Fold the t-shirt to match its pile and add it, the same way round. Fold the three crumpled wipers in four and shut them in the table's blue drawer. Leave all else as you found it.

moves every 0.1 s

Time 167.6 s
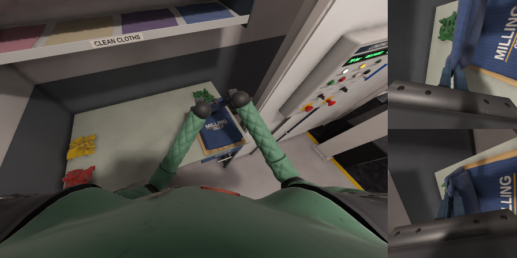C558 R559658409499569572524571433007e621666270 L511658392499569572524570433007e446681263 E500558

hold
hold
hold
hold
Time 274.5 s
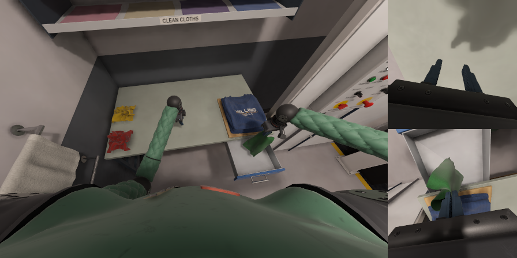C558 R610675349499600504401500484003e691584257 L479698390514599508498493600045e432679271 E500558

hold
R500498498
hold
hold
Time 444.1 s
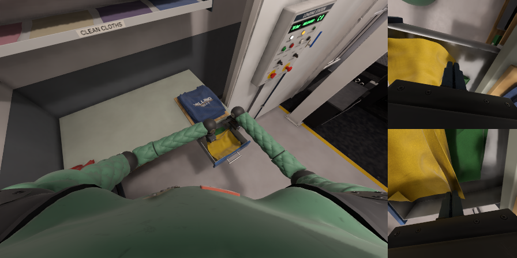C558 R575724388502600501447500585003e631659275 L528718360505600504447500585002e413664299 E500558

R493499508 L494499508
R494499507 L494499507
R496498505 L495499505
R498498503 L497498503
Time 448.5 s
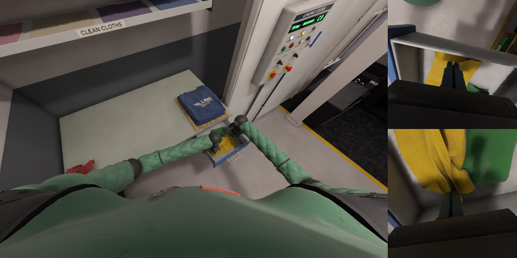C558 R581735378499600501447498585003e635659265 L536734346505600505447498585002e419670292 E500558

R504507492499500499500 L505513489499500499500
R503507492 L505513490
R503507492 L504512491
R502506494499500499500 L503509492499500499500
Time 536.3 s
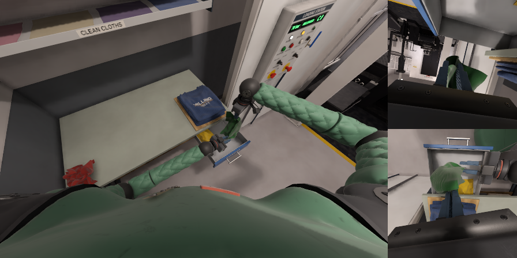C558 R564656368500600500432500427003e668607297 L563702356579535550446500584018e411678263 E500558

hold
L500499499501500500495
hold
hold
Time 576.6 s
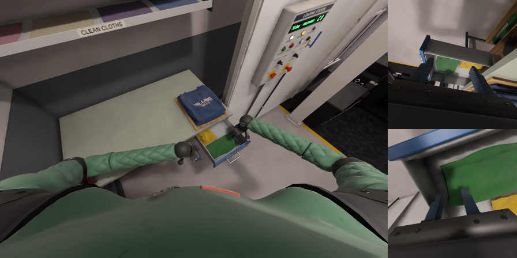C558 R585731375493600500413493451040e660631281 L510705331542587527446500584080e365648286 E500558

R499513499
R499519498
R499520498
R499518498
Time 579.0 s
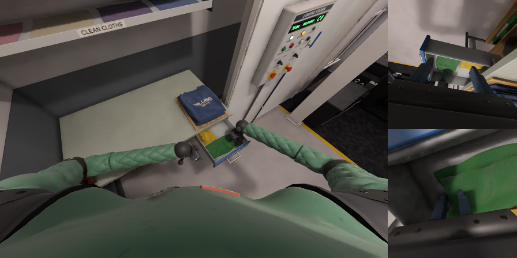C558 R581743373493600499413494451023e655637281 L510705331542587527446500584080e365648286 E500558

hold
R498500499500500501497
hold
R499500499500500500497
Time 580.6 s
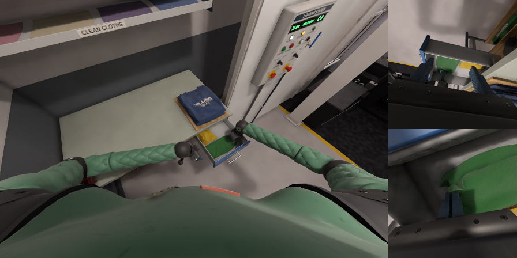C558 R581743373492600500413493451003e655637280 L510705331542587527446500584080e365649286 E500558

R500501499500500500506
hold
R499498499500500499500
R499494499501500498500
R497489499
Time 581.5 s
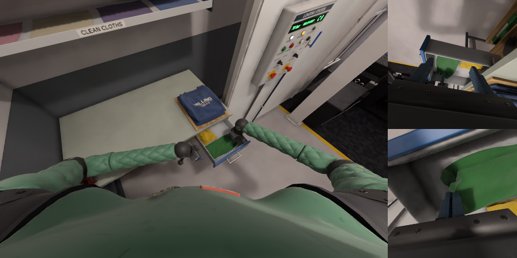C558 R579735372495600502413497451003e657635280 L510705331542587527446500584080e365648286 E500558

R494484496501500499500
R492484495501499499500
R490485493501499498500
R489486493
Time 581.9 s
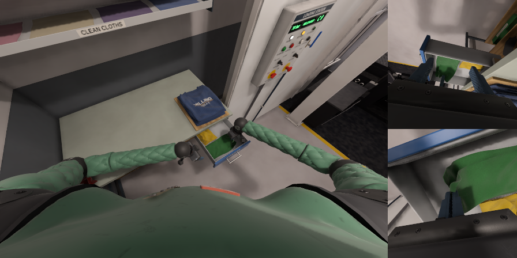C558 R576729370497600503413499450003e659634280 L510705331542587527446500584080e365648286 E500558

R488486492501499498500
R486487491
R484488489501499498500e497501506
R481489488501499498500
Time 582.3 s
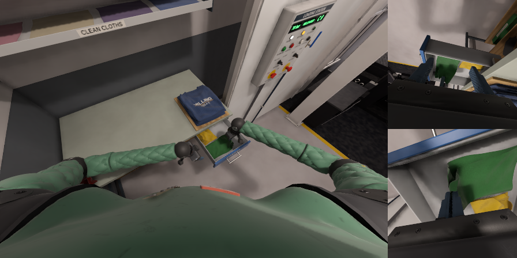C558 R570724366500600504414502449003e659634280 L510705331542587527446500584080e365648286 E500558

R481489488501499497500
R483492490501499498500
R488494493501499498500
R494496496
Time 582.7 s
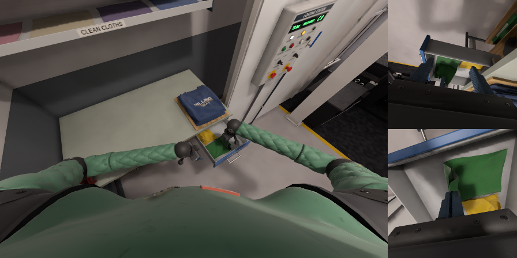C558 R564721363503600506415505448003e657635281 L510705331542587527446500584080e365648286 E500558

hold
hold
R500499499
hold
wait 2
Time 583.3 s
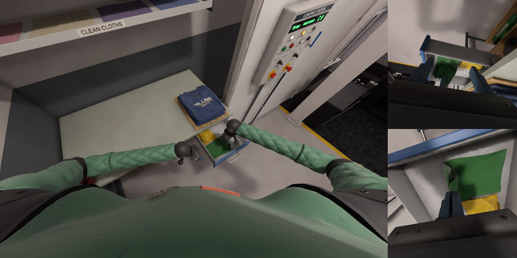C558 R564721363503600505415505448003e657635281 L510705331542587527446500584080e365648286 E500558

R495499497501500499500
R491499494
R486500491501499498500
R482501489502499498500
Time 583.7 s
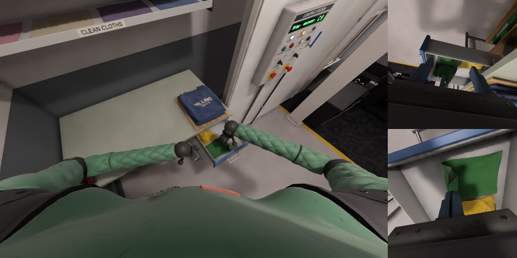C558 R560722360505600507415507448003e656637281 L510705331542587527446500584080e365648286 E500558

R480502488502499497500
R481502488
R483503489501499498500
R484505490501499498500
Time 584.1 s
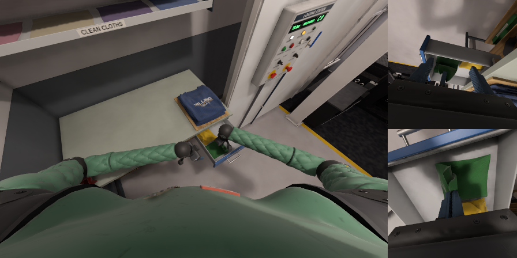C558 R553723356507599509416511447003e652641281 L510705331542587527446500584080e365648286 E500558

R485507491502499497500
R486509492
R487509492502499498500
R488510492501499498500
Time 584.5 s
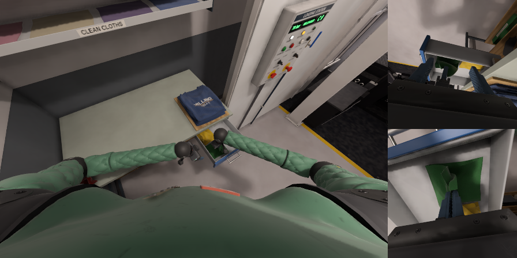C558 R548728352511599511417515446003e647645281 L510705331542587527446500584080e366648286 E500558

R488512492501499498500
R487513493501499499500
R489511494501499499500
R492509495501499499500
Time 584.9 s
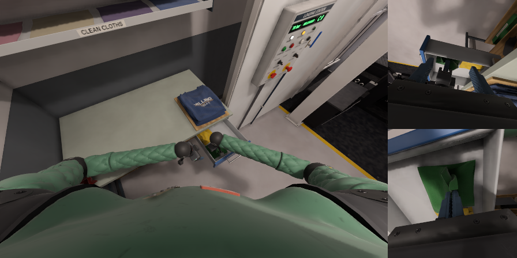C558 R543733350512598512418517445003e643649281 L511705331542587527446500584080e366648286 E500558

hold
R499501498
hold
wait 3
R499501499
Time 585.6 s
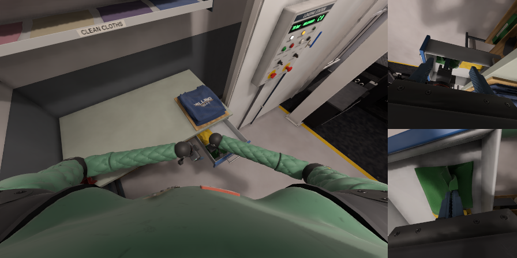C558 R543734350512598513418517445003e642650281 L510705331542587527446500584080e366648286 E500558

R497503498499499501500
R496506497
R496507497499500501500
R496508497499500501500
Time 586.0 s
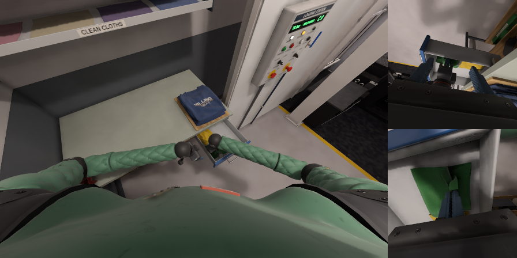C558 R541737349511599511418516444003e641651280 L511705331542587527446500584080e366648286 E500558

R496506497499500502500
R497503498
R498501498500500500510
R499500498500500501505
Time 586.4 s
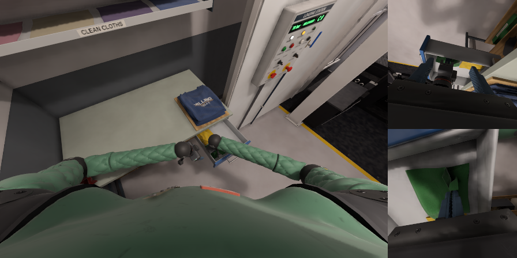C558 R540739348510599510418514444003e640652280 L511705331542587527446500584080e366648286 E500558

R498499498499500502510
R498499498498500503500e500497504
R497499498498500503513
R497499497498500504500
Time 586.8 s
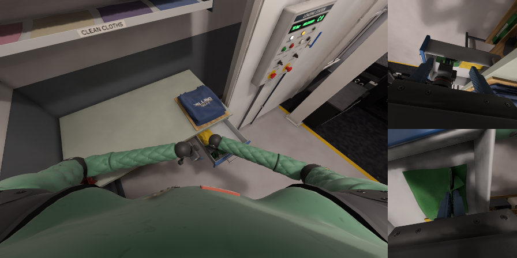C558 R540740348506599508418510444007e640651280 L511705331542587527446500584080e366649286 E500558

R496498497497500504500
R496498497497500504500
R495498497497500505500
R495498495497500505500
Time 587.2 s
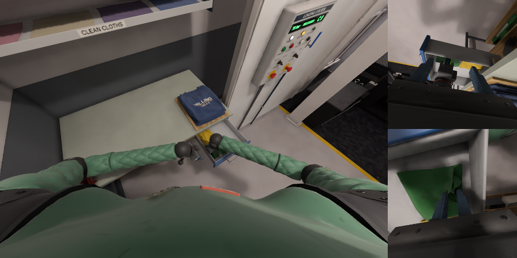C558 R538739347500600504417502444020e641651280 L511705331542587527446500584080e366649286 E500558

R495497496497500505500
R495496497497500505500
R497496497497500504500
R498497498
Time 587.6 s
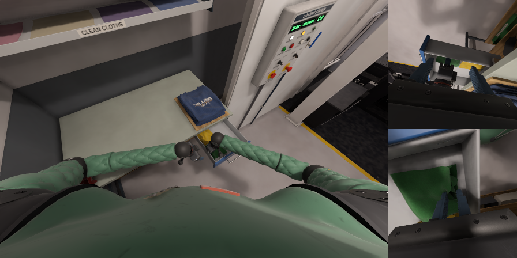C558 R536738346493600499417494444020e642651279 L511705331542587527446500584080e366649286 E500558

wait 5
R500499499
hold
hold
R501493499
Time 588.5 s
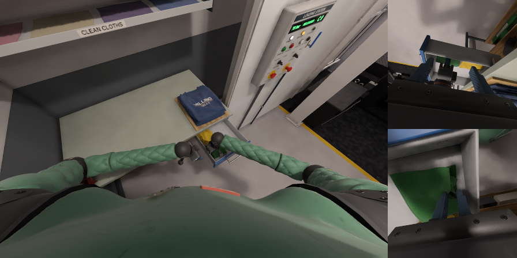C558 R536738346493600499418493444020e642651279 L511705331542587527446500584080e366649286 E500558

R503487500
R504480502
R504476502
R505473503
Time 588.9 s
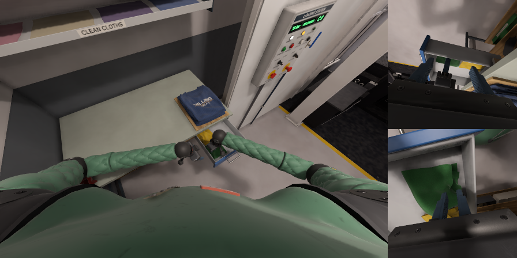C558 R538730346493600499418493444020e644648279 L510705331542587527446500584080e366649286 E500558

R506475503
R504480503
R502486501
R501492500
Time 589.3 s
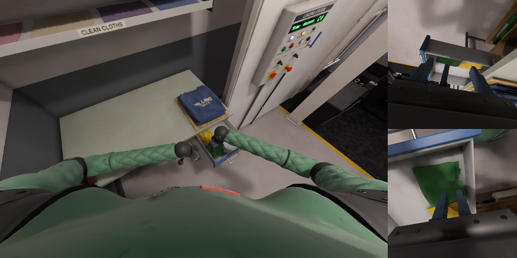C558 R539723348493600499418493444020e647645280 L510705331542587527446500584080e365649286 E500558

hold
hold
R505503499500501499497
R510508500501501498497
R517514500501502497500
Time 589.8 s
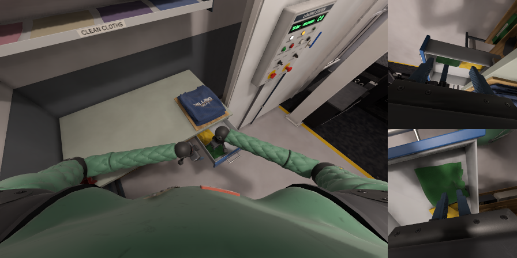C558 R542724348494600499417495445017e648645280 L511705331542587527446500584080e366649286 E500558

R520518501501502497497
R519520501502502497500
R516520501502501497497
R509519500
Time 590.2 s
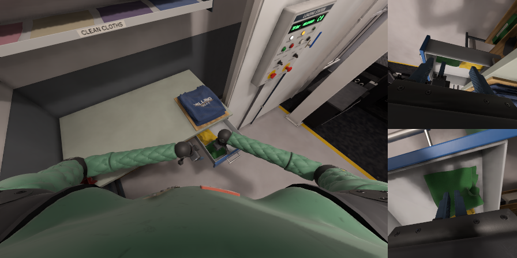C558 R549733349498600501415499447011e650645277 L510705331542587527446500584080e365649286 E500558

R504517500500500499497
R501516500e494504504
R501515500500500499497
R501512500
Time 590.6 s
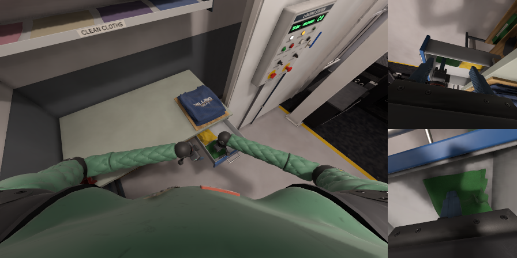C558 R551740349499600501416500446000e648646277 L510705331542587527446500584080e365649286 E500558

R501508499
R503503500
R506500502
R512500504
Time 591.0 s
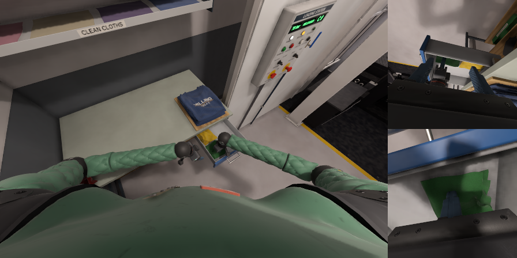C558 R552742349499600501416500446000e648646277 L511705331542587527446500584080e366649286 E500558

R516500506
R518500508
R519500509
R522500510
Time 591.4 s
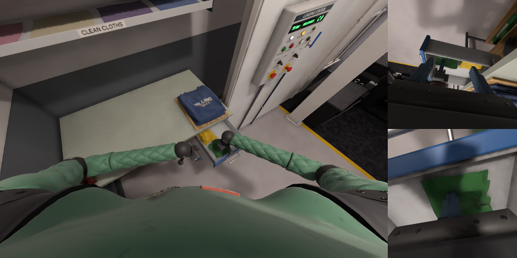C558 R559742353499600501416500447000e651644277 L510705331542587527446500584080e365649286 E500558

R524500512
R525500514
R526500515
R526500515
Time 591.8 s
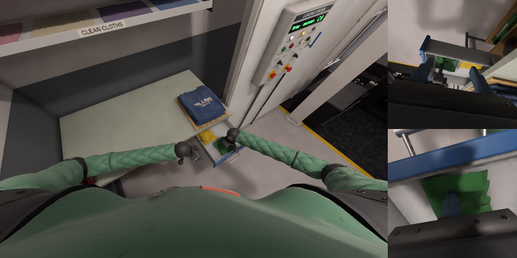C558 R567742358499600501416500446000e654640278 L510705331542587527446500584080e365649286 E500558

R524500514
R520500513
R517500511
R515500510
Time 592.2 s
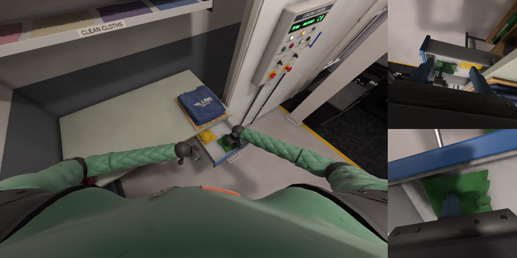C558 R577742364499600501415500447000e657637278 L510705331542587527446500584080e365649286 E500558

R514500509
R512500508
R510500508
R507500509501500500500
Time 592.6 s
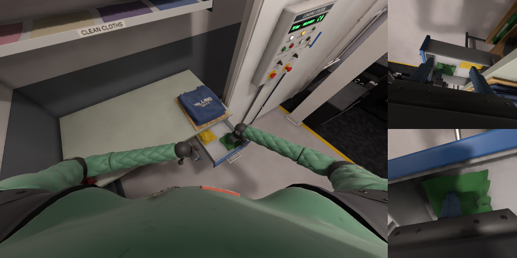C558 R582742368499600501416500446000e657636279 L510705331542587527446500584080e365649286 E500558

R504500509e498499507
R502500505
R501500502501500500500
hold
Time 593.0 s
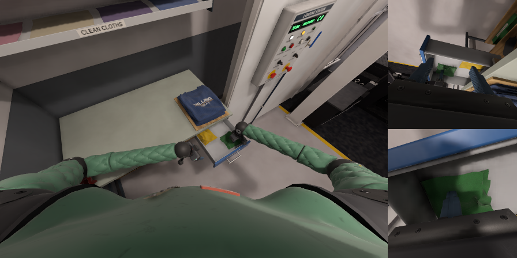C558 R583742370499600502415500447000e658635281 L510705331542587527446500584080e365648286 E500558

hold
R498500505
R496500511501500501500
R492500515502500502500
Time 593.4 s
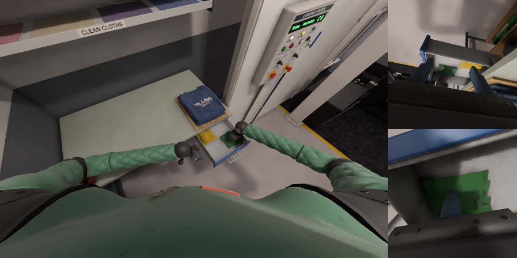C558 R583742373498600502415500447000e656636282 L510705331542587527446500584080e365649286 E500558

R490500516503500502500 L499499500
R487500519504500502500
R485500521504500502500
R485500522504500502500
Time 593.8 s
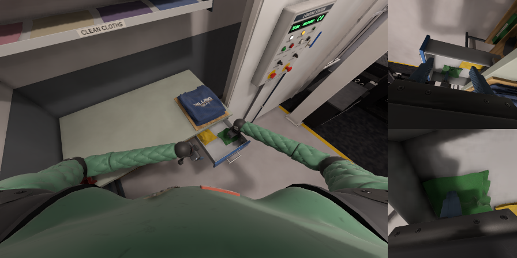C558 R578742380495600507415500447000e653638285 L510705331542587527446500584080e365648286 E500558

R485500522504500502500
R485500521505500502500
R486500520504500502500
R485500520504500502500
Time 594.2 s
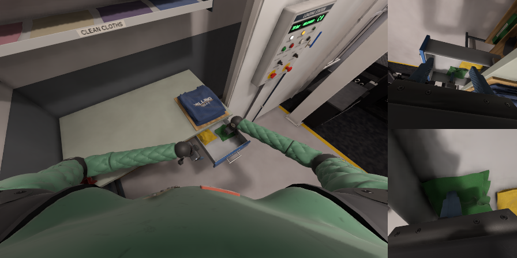C558 R573742388493599511415500447000e648641289 L510705331542587527446500584080e365648286 E500558

R485500520504500502500
R487500518504500502500
R488500516504500502500
R491500512503500502500
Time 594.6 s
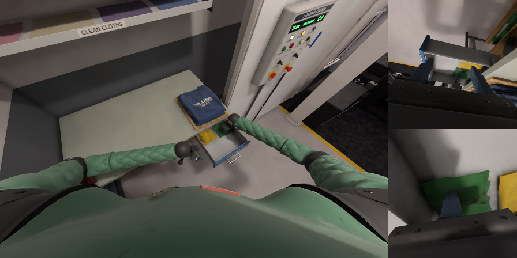C558 R568742396490598516415500447000e643643292 L510705331542587527446500584080e365648286 E500558

R493500509503500502500
hold
R498500501
hold
hold
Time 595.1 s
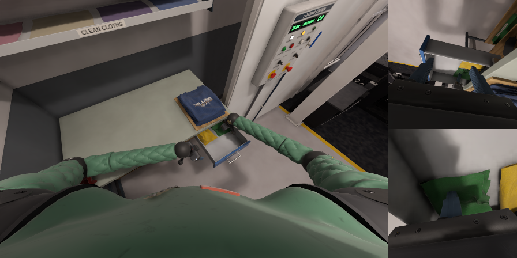C558 R566742399488598519415500447000e642643293 L510705331542587527446500584080e365648286 E500558

R499493498499500499500
R500486496498500499500
R501477495498500498500e506490506
R502470492497500498509
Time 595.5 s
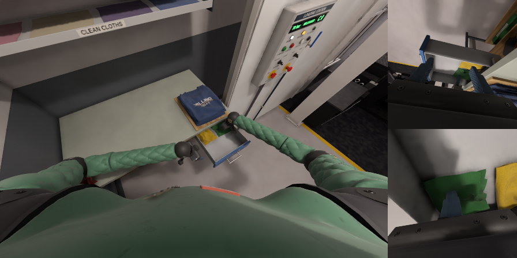C558 R566739398489598517415500447000e644641293 L510705331542587527446500584080e365648286 E500558

R502466489497498498500
R502466484497496499515
R502465480497494499500
R502462477498493498508
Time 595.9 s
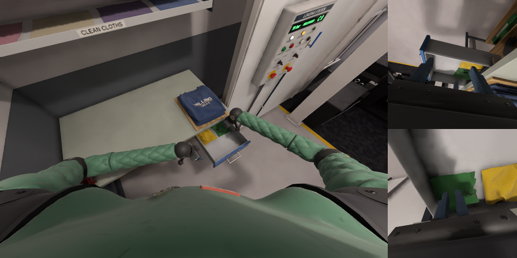C558 R568723392491599512418500443015e651635292 L510705330542587527446500584080e365649285 E500558

R501465476498493498500
R501468478498493498507
R501474482498494499500
R500482488498495499500
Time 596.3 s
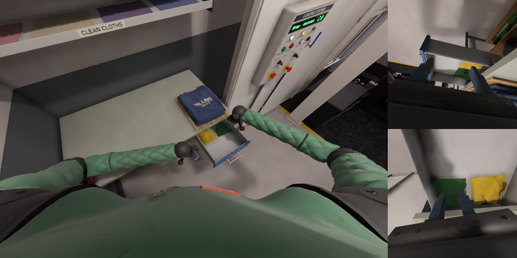C558 R568711383493599509424501435030e658629289 L510705331542587527446500584080e365649286 E500558

R499491493
hold
hold
hold
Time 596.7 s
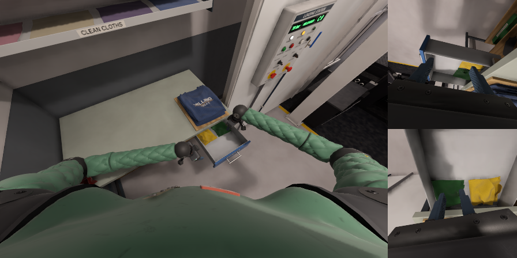C558 R568709382493599508426500433030e659628289 L510705331542587527446500584080e365648286 E500558

R494499497
R487501494500501499500
R478504489500503498500
R470506486500503497500
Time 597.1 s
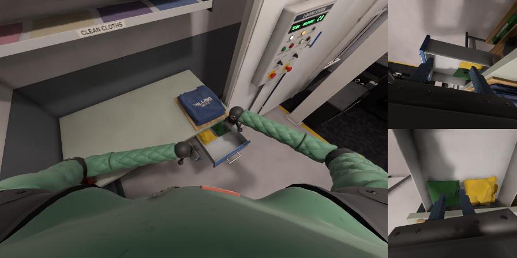C558 R563710380494600508424501435030e657630290 L510705331542587527446500584080e365648286 E500558

R465507483500503497500e479517510
R460509482499504498500
R460510482499504498500
R460511482500503498500
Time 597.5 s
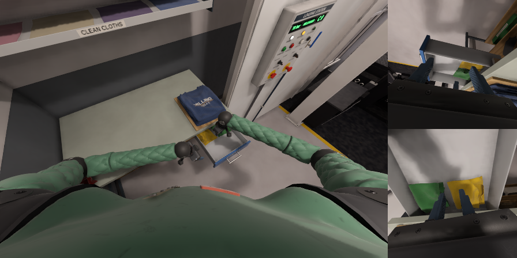C558 R546715372499600507421503439030e648638293 L510705331542587527446500584080e365648286 E500558

R464511484500502498500
R468513486500502498500
R473514490
R476517492501501499500
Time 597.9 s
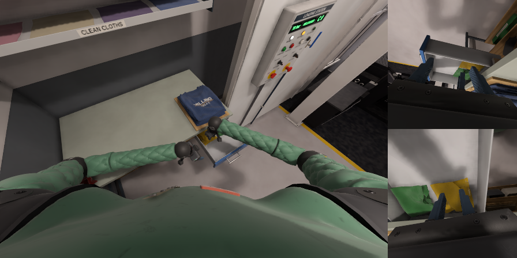C558 R534721367501600507419505441030e638646294 L511705331542587527446500584080e366649286 E500558

R479520494501500499500
R481520494501500499500
R485517496
R491511497
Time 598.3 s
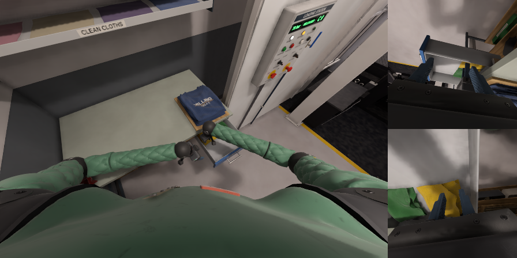C558 R527729365502600508419507441030e631651294 L511705331542587527446500584080e366649286 E500558

R495506498
hold
hold
hold
R498499501502499502500
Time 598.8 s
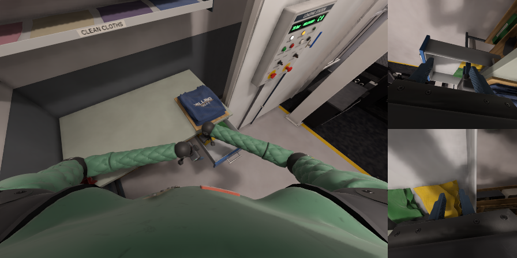C558 R526730365502600508419507441030e630652294 L511705331542587527446500584080e366648286 E500558

R495500503504498504497
R493502506505498505500
R491502508506498506497
R492502508505498506500e500500501
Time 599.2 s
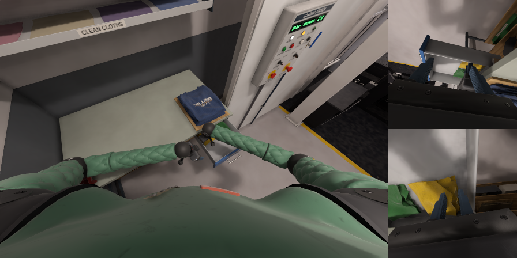C558 R523731368495599515421505439026e630652292 L511705331542587527446500584080e366648286 E500558

R494501505505498506500
R497500503
hold
hold
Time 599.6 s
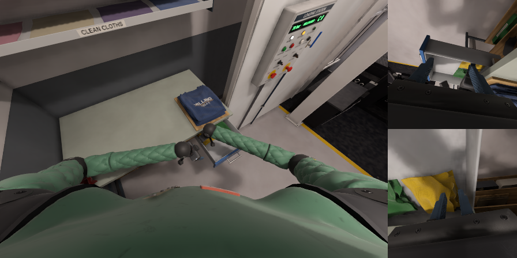C558 R522732369490598519421504438026e631652292 L511705331542587527446500584080e366648286 E500558

hold
R499500498499500501497
R499502497
R499503496499500502500
R499504496499500502496
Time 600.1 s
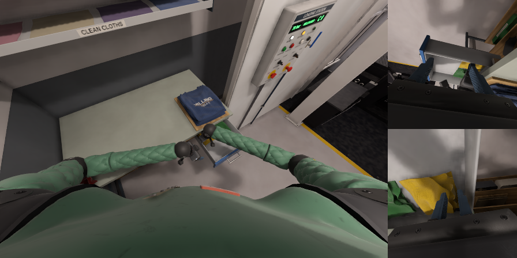C558 R521733368488598517422502438023e631652291 L511705331542587527446500584080e366648286 E500558

R499506498
R499507499
R499509500
R499509500
